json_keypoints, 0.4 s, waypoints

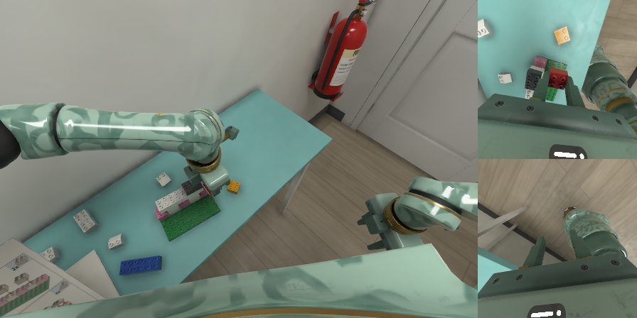R 202 -343 71, 1 1 -100, -100 3 -1, 48. L 366 22 119, 1 0 -100, -88 -47 -1, 30. Base. Head -9 57. Camera 116 -11 620, 53 -8 -84, -15 -99 0
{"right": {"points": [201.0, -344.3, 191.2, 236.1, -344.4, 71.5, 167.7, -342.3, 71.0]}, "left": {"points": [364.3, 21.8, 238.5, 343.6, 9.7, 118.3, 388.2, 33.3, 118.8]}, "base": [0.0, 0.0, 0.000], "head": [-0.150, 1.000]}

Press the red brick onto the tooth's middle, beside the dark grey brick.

{"right": {"points": [200.8, -343.8, 191.5, 235.9, -344.1, 71.7, 167.5, -342.0, 71.2]}, "left": {"points": [374.6, 99.7, 239.9, 356.9, 91.8, 119.7, 394.1, 108.4, 120.0]}}
